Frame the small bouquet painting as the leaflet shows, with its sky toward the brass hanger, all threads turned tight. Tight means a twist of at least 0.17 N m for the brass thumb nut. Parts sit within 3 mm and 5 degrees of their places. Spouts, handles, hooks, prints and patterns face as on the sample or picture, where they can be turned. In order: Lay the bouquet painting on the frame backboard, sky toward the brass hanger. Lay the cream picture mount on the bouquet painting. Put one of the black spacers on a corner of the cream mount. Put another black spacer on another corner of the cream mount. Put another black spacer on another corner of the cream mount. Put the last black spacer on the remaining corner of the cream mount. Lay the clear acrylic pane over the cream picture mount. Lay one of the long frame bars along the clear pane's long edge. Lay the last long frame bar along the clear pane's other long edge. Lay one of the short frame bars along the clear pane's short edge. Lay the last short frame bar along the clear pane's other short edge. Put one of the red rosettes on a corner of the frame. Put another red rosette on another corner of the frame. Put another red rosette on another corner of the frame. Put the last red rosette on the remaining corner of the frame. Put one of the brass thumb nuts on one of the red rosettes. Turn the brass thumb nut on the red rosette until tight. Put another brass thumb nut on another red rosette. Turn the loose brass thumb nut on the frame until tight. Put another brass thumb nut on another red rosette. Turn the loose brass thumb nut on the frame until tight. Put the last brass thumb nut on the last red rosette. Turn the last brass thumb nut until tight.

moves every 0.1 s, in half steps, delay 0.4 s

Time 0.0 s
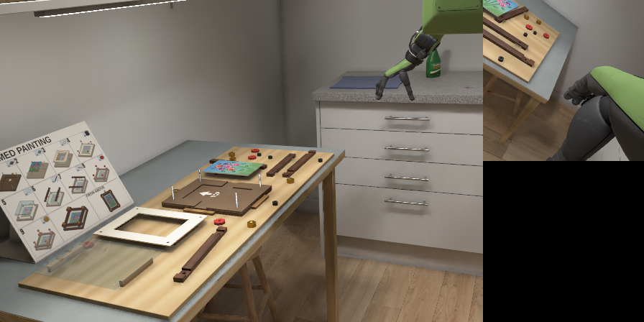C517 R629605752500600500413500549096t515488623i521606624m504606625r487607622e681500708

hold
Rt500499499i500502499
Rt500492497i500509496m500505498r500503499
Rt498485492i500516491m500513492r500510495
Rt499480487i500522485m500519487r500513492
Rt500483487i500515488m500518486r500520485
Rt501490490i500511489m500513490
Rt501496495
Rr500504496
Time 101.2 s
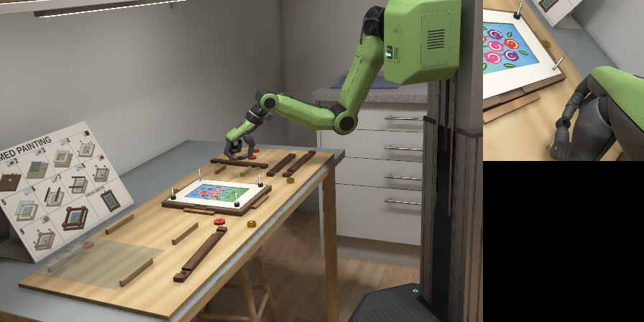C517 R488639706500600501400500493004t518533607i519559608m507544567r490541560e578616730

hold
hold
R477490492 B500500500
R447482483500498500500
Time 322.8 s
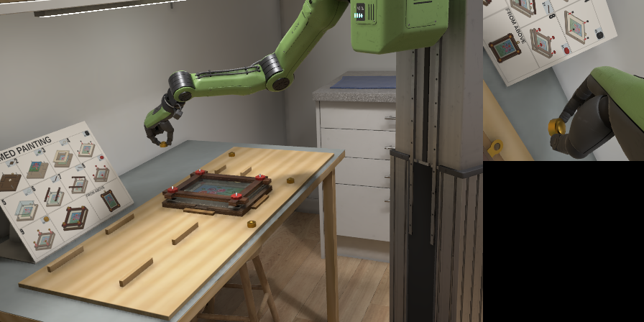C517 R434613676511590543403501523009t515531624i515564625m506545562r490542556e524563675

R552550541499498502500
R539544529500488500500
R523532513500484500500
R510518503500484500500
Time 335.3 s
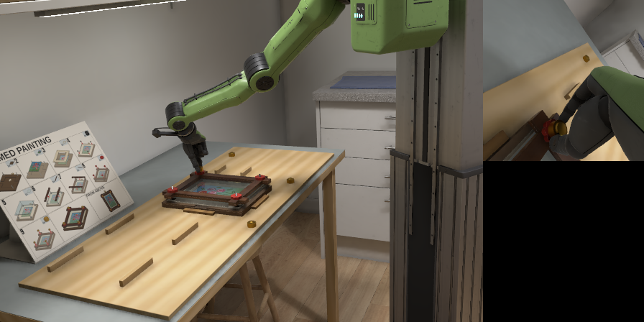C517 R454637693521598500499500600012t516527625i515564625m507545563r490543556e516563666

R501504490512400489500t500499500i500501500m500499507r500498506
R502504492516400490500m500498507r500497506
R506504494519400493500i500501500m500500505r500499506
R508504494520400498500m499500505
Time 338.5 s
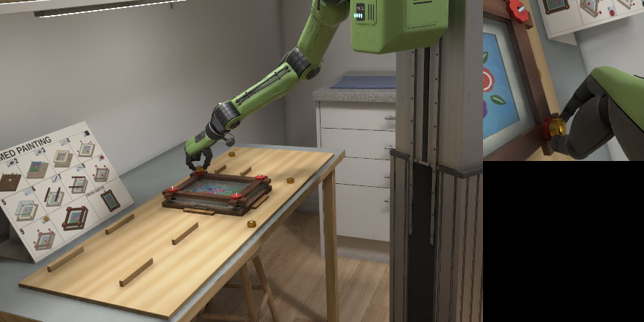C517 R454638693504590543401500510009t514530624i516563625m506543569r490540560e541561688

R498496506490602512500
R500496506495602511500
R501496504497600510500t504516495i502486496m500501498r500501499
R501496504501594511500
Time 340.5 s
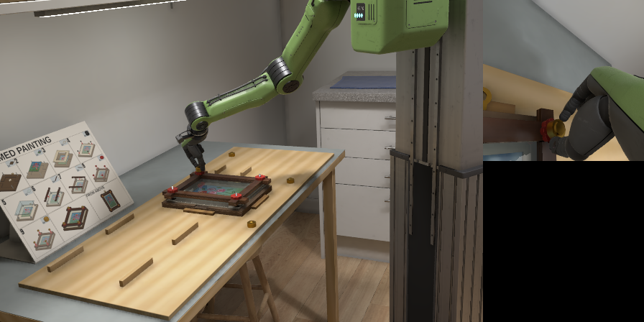C517 R454637693522595521431500572014t515527624i515567625m507544562r490543556e530565677

R508504494521402500500t500499500m500500505r500499504
R509504497520402504500m500501503r500499504
R511504499520402508500m500500502
R510506501523404513500m500500502r500500502
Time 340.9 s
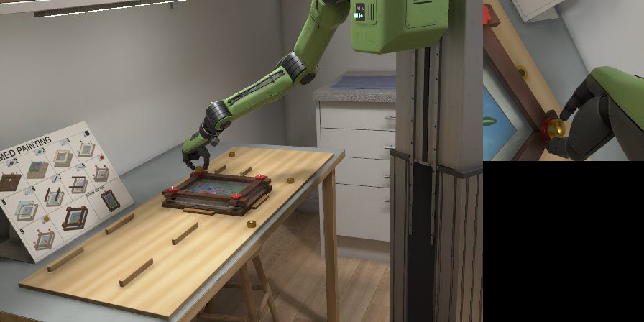C517 R454637693502590544400500506015t515526624i515568625m507543569r490541561e541561688

R511506504523410520500
R509506505525418529500
R509504505522430536500
R508500500514456528500
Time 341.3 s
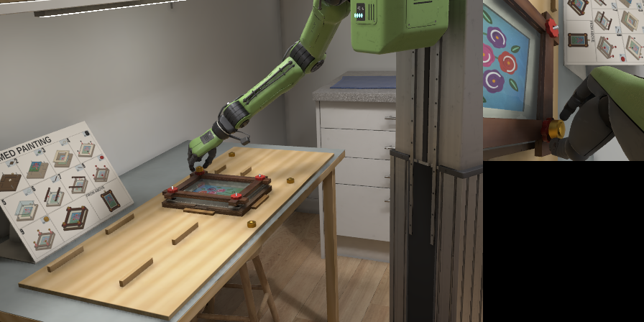C517 R455638692463581546422500437015t515526624i515568625m507543572r490540565e547554697

Rm500500501
R501498498
hold
R500500500t501502500i500497500
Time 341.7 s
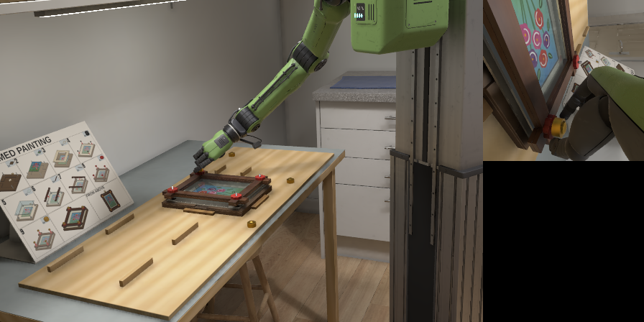C517 R455638693428563530461500408015t515526624i515568625m507543573r490540566e549555696

Rt501504500i500495500
Rt500504500
Rt500503500i500495500
R501500498499504497500t500501500i500497499
R496498499495514490500t501507498i501491497m500501498r500500499
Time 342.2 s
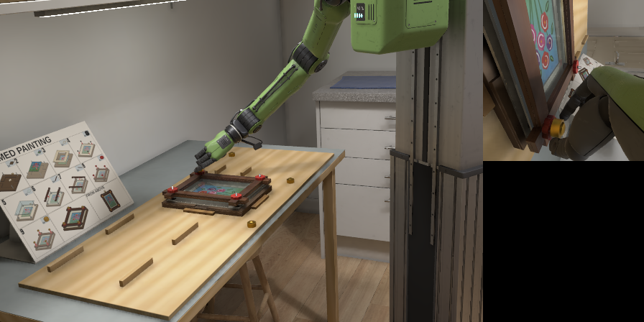C517 R455638693427562530462500407013t515527624i515566625m507543574r490540566e549555696

R494496498491526482500t501514496i502486495m500500497r500500497
R490498497483548474500t502517495i503484495m500500497
R491496495478572470500m500500497r500500497
R490494497476586476500m500500497r500500497
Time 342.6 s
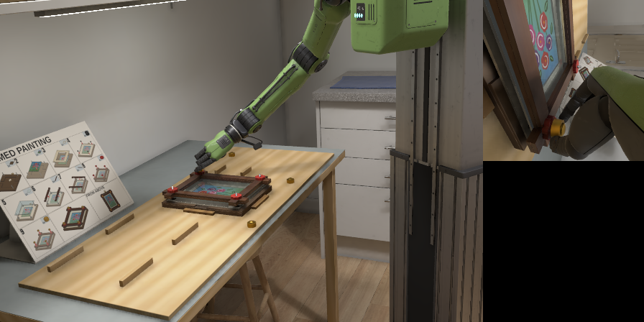C517 R455638693431565532458500409011t515528624i515564625m507543574r490540566e549555696

R490496497476594482500m500500497
R490496499478598489500m500500497r500500497
R492496500479600493500
R493498502477600499500m500500497r500501497
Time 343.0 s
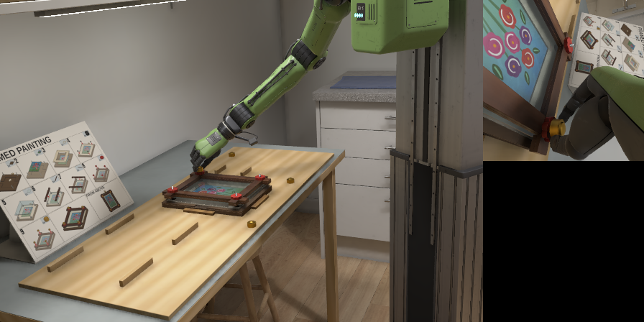C517 R455638693464581546421500439009t515530624i516563625m507544570r490540562e547554697

R492498504479602502500
R494496505482602505500m500500497r500501498
R496498505482602509500
R498498506486600512500m500501498r500501499
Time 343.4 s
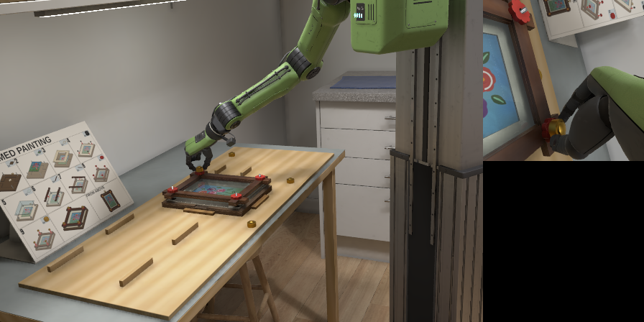C517 R454638693503590543400499508009t515530624i516563625m507544567r490541559e541561688

R498498506490602512500
R500498506495602511500
R501498504497602510500
R501498503499594510500
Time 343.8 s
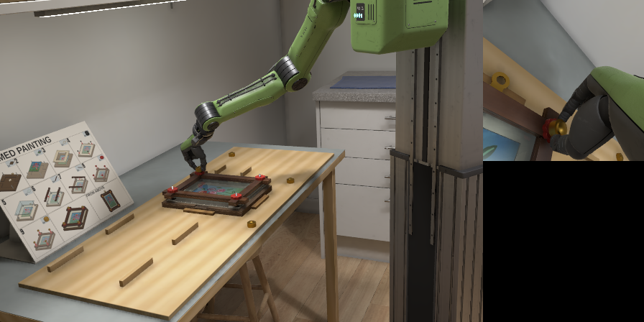C517 R454638693521596519433500574009t515530624i516563625m507544564r490542557e530565676

R501498503501586511500
R504498501501568509500
R503498499501534504500t504516495i501485495r499501499
hold
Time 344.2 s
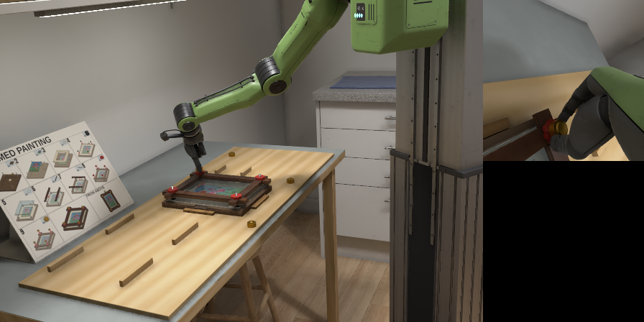C517 R454638693521598500501500600009t514530624i516563625m507545563r490542556e513562664

hold
R500498500499474496500t502512496i502488496
R498498499499448491500t500505499i501495499
R498498499499426491500t498499500i500501500
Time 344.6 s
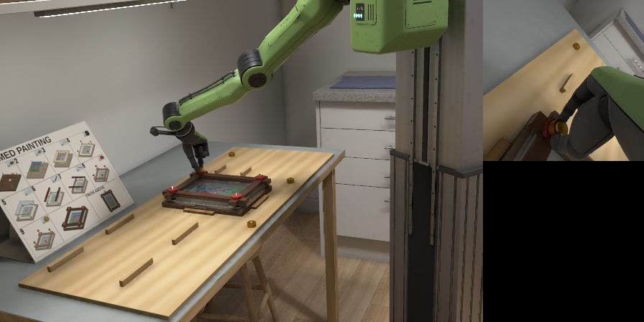C517 R454638693516599495531500595009t516530624i515563625m507545563r489543556e504557659

R499500497500410492500t498498500i500502500
R499500496501402490500t498497500i500503500
R500502494504400489500
R498502493507400490500
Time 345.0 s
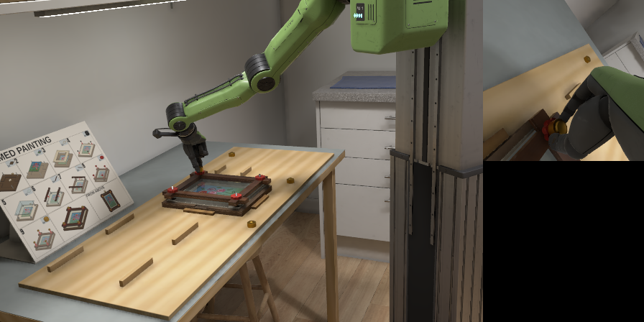C517 R454638693522598501498500600010t517529624i515564625m507545563r489543555e514563664

R500504492512400489500t500499500i500501500m500499503r501499503
R502504492516400490500m500500506r501497506
R504504493517400493500t500499500i500501500m500498507r501497507
R506504494520400496500m499500503r500498506
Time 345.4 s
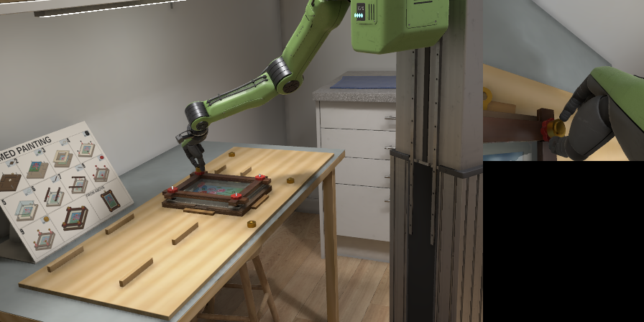C517 R454637693522595521431500572014t515527624i515567625m507545563r489543555e530565677

R508504494521402500500m499500502r500500505
R509504497522402505500m500500502
R510504501522402509500m500499504r500500502
R511506504523406513500
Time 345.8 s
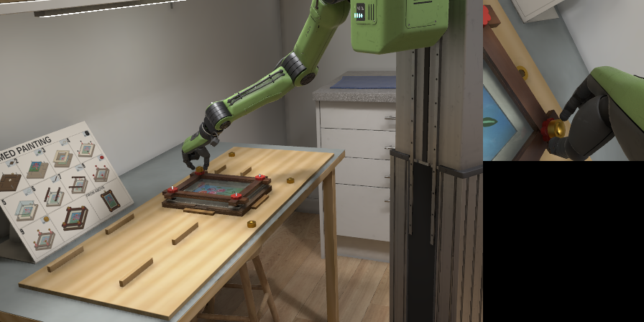C517 R454638693502590544400500506015t515526624i515568625m507543570r490540562e541561688

R511504504523410520500m500500502
R509506505523418528500m500501501
R510504503522430536500m500501501
R508502500514456528500
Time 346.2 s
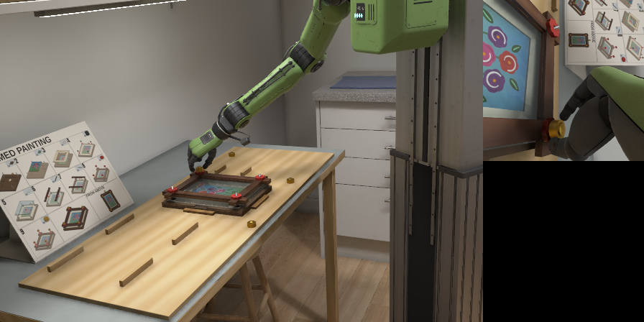C517 R455638692463581546422500438015t515526624i515568625m506542573r490540566e547554697

hold
hold
hold
Rt500502500i500497500
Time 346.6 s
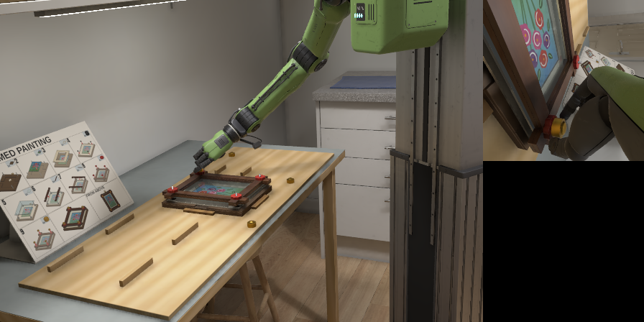C517 R455639693428563530461500408015t515526624i515568625m506543574r490540566e549555696

Rt500504500i500495500
hold
R500498500499504497500t499500500i500495500
R498498499495514488500t500502500i500496499
R495498496490528480500t500509498i501490497m500500498r500500498
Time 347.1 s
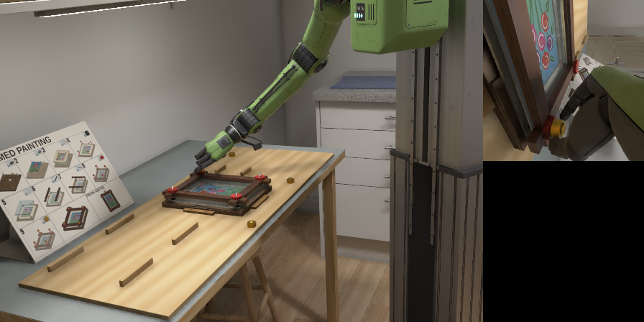C517 R455638693427562530462500408014t515527624i515567625m506543574r490540566e549556695

R490498497483552474500t501516496i502485495m500500497r500500497
R490496497477572472500t501514496i502487496m500500497
R490494497476586476500t502515496i502487496m500500497r500500497
R490494497476594482500t503515496m500500497r500500497
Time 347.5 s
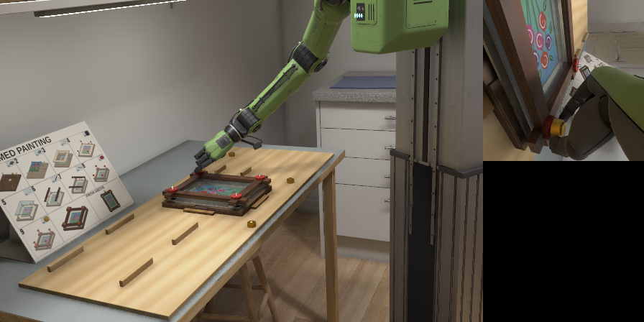C517 R455638693433567533455500411011t515528624i515565626m506543574r490540566e549554697

R490496499478600489500t503516495i502485495m500500497
R491496501478600495500m500500497r500500497
R492496504477600499500m500500497
R494496505480602502500m500500497r500501497
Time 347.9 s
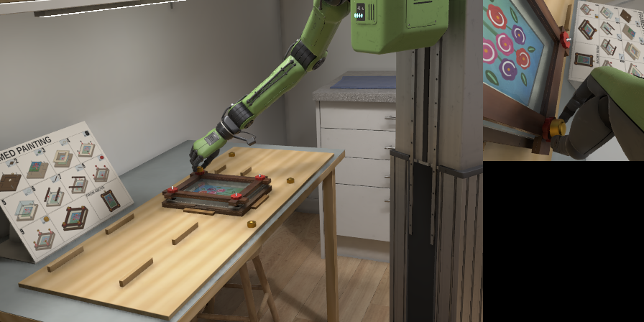C517 R455638692471583547415500447009t514529624i515563625m507543570r490540562e546555695

R496496505482602505500
R496496505482600509500t504516495m500501497r500501498
R498496506486600512500
R500496506490602512500
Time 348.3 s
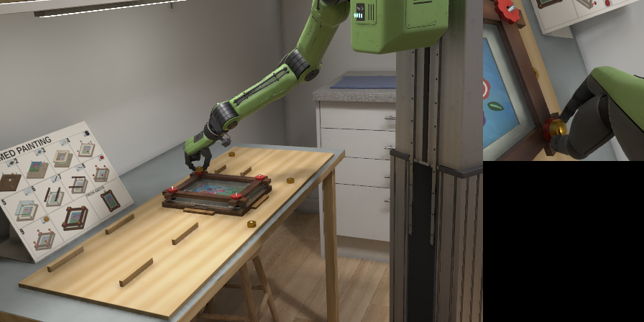C517 R454638693507592540402500519008t514530624i515563625m507544566r490540559e538563685

R500496506495602511500m500501499r500501499
R501498504497602510500
R501498503499594510500
R503498503501586509500
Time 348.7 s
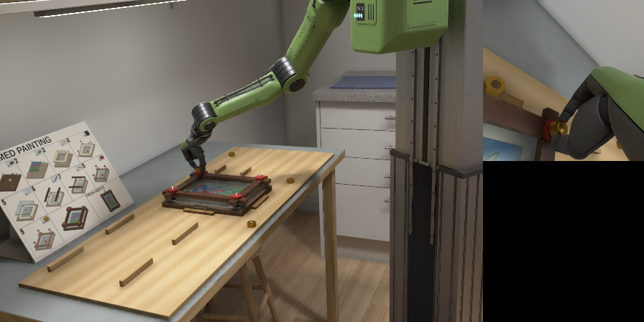C517 R454638693522596516442500581009t515530624i515563625m507544563r490541557e526566673

R504496501502564507500
R503498499501530504500
hold
R502498501500500500500
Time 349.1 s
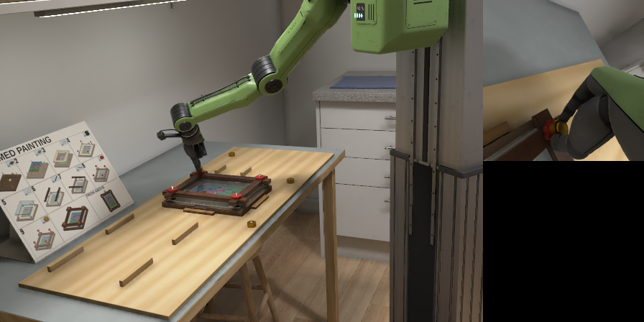C517 R454638693519598498511500599009t515530624i515563625m507545562r490542556e508560661

hold
R500498500
R498498499501486498500t500508498i501492498
R498498499499462496500t499500500i500499500
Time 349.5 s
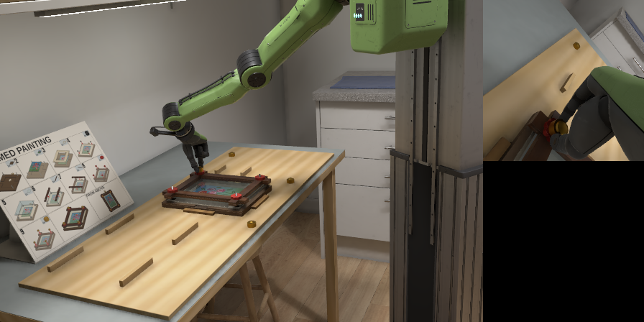C517 R454638693516599495531500595009t516530624i515563625m507545562r490542556e504557658

R499498497498438493500t500498500i500501500
R499500497499418491500t500497500i500502500
R499500497500406492500i500502500
R500500494503400490500t500499500
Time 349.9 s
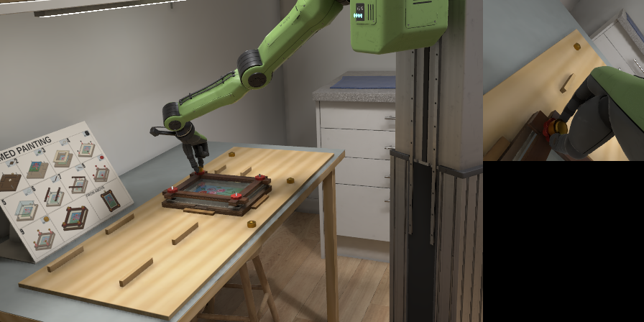C517 R454638693518598496524500597010t516530624i515564625m507545562r490542556e508560661

R500502492505400489500
R500502492510400488500t499499500i500501500m500499505r500499504
R500504492514400490500i500501500m500499506r500499505
R502504492518400491500t499499500i500501500m500500506r500499505
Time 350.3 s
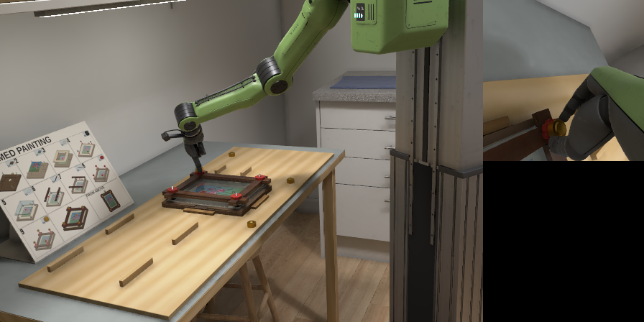C517 R454638693523597510462500593014t516527624i515566625m507545562r490542556e525565673

R504504493519402493500i500501500m499500504r500499506
R506502495520402498500m499501503r500499505
R509502497520400502500m500500502
R511504497521400507500m500500502r500500502
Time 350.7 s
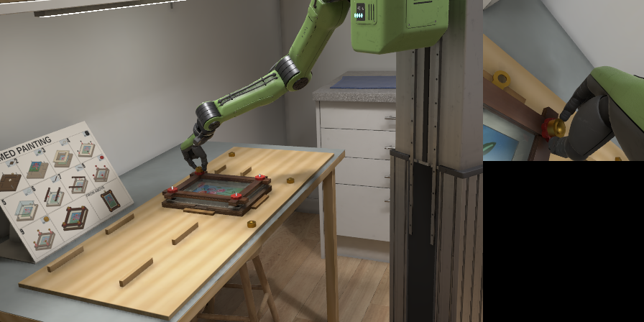C517 R454638693515593533409500542015t516526624i515568626m507544567r490541560e538563684

R510506501522404511500m500500502
R510506503524408516500m500500502
R510506503524414524500m500500502
R509504505523422534500
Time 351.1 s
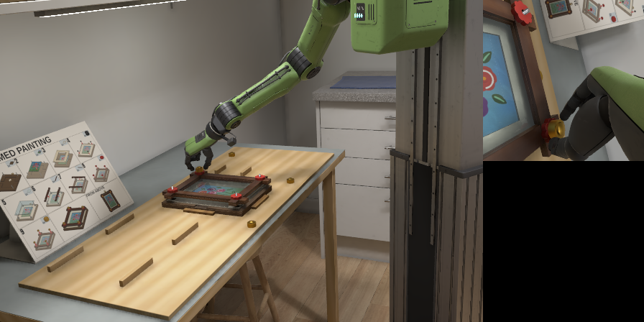C517 R454638692484586548405500469016t515526624i515569626m506545570r490540565e546556695

R510502503517442533500t500499500
R506500500509472519500m500499501
R503498499503492505500
hold
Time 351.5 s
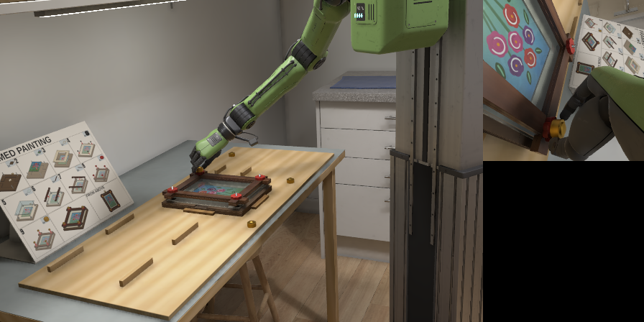C517 R455639693442572538445500416016t515526624i515569626m506544573r490540566e549554697

hold
Rt500504500i500494500
R498500499
R498500499500502500500t500504500i500494500
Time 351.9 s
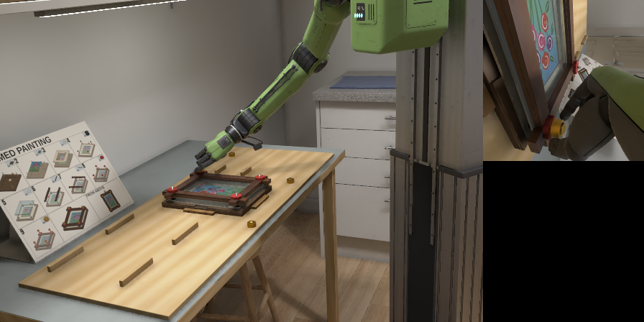C517 R455638693427562529463500407016t515525624i515569626m506543574r490540566e549555696

R498500499499504497500t500503500i500498499
R498498499495514490500t500501500
R496498499490528480500t500505499i501492498
R491498495484552472500t501511497i502486496m500500497r500500497
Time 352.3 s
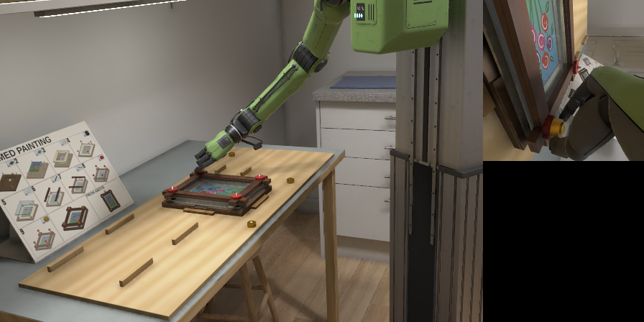C517 R455638693427562530462500407011t515528624i515565626m506543574r490540566e549555696

R489496495478574470500t502516495i503481494
R490494497476586476500t502516495m500500497r500500497
R490496499476594484500t502516495m500500497r500500497
R492496500478598489500m500500497r500500497
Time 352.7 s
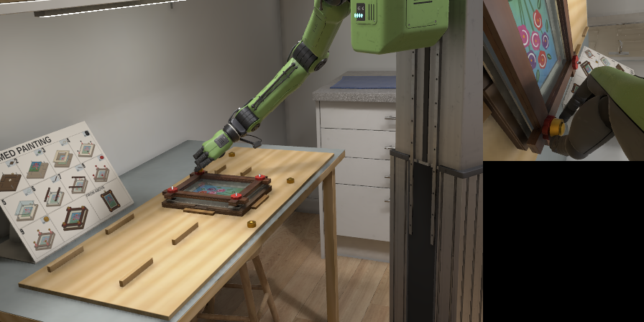C517 R455638693440571536448500415010t515529624i515564625m506543574r490540566e548553697

R493496502479600493500m500500497
R492498504477602499500m500500497r500500497
R494498505479602502500
R496496505481600507500m500500497r500501497
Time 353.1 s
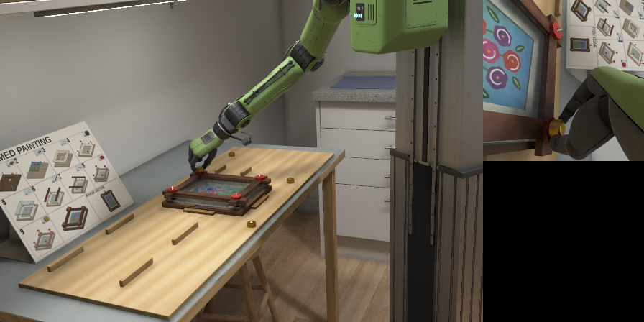C517 R454638692481586548407500464009t515529624i515562625m507543570r490540562e545557693

R498498506482600509500
R498498506486602510500
R500498506490602512500m500501498r500501499
R501498504495602511500
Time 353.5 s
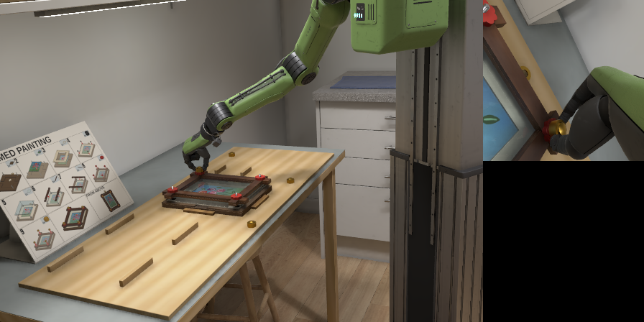C517 R454638693514593534407500538009t515530624i515563625m507543567r490541558e536564682

R501498504497600510500
R501498503499594510500
R504498501501586511500
R504498499502564507500
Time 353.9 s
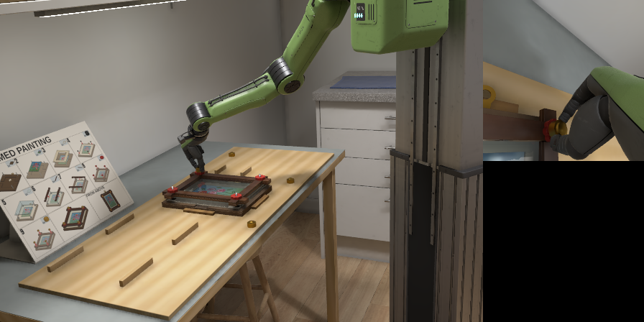C517 R454638693522597510459500591009t515530624i515563625m507544564r490542557e522565670

R503498499501530503500
hold
R501498498500500500500
hold
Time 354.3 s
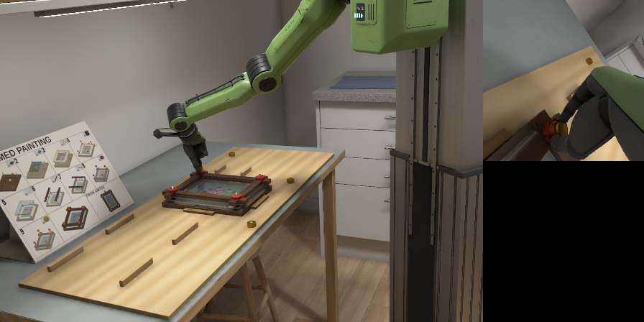C517 R454638693517598496524500597009t515530624i515563625m507545563r490542556e506558659

hold
R499500497499474496500t501508498i501491498
R497500497498446493500t500499500i500499500
R499500497499424491500t500498500i500501500
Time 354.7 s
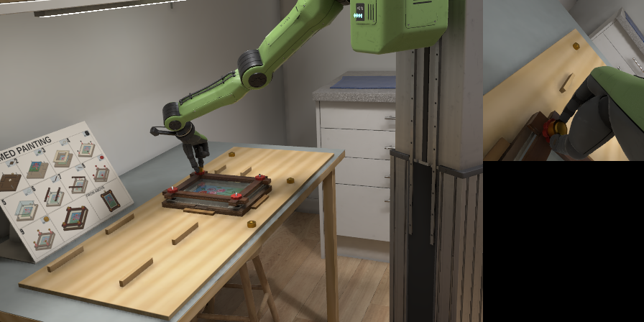C517 R454638693516599495532500595009t516530624i515563625m507545563r490542556e504557658

R499500497500410492500t499497500i500502499
R497500497502402492500t499497500i500503499
R498502493505400489500i500502500
R500502492508400488500
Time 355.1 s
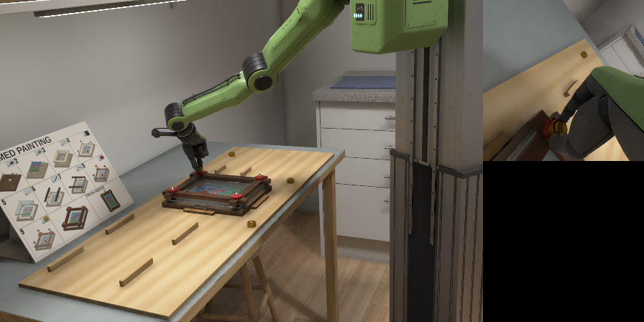C517 R454638693520598499506500600010t517529624i515564626m507545563r490542556e514563664

R500504492512400489500i500501500m500499505r500499504
R502504492516400490500i500501500m500500506r500499505
R504504493519400491500m500500507r500499505
R506502494520402496500m500500505r500499506
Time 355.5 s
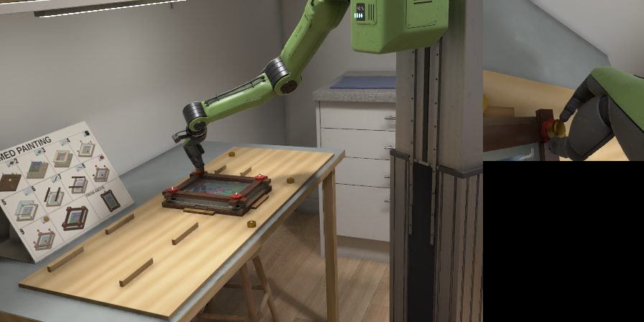C517 R454638693522596518438500578015t516526624i515567625m507545563r490542556e530565677

R508504494521402500500m499500505
R509504499522402505500m499499503
R510504501522402509500m500500502r500500502
R510504501523404513500m500500501
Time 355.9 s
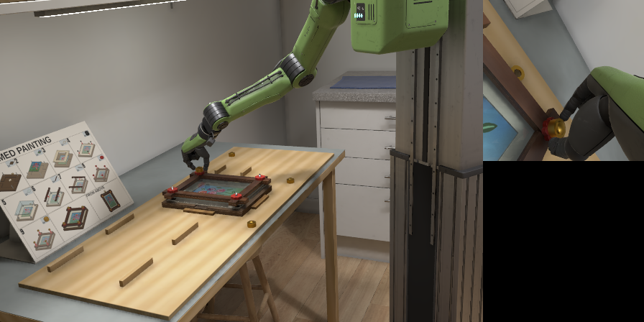C517 R454638693506591542401500515016t516526624i515568625m507544570r490541561e541561688

R510504503523410520500
R509506505522418530500
R510506503522430536500
R508502500514456528500
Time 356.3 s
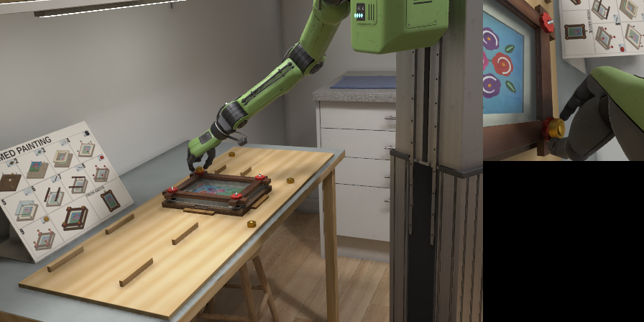C517 R455638692469582548417500444015t516526624i515568625m506543573r490540566e547554697

hold
hold
hold
Rt499502500i500497500
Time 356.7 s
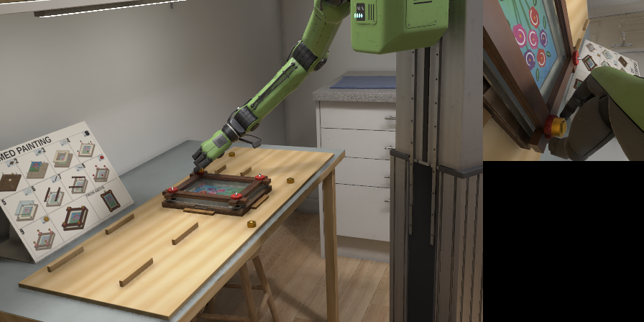C517 R455639693430564532459500409015t516526624i515568625m506543574r490540566e549556695

Rt499504500i500495500
hold
R500498500499504497500t500503500i500495500
R498498499495514488500t500501500i500496499
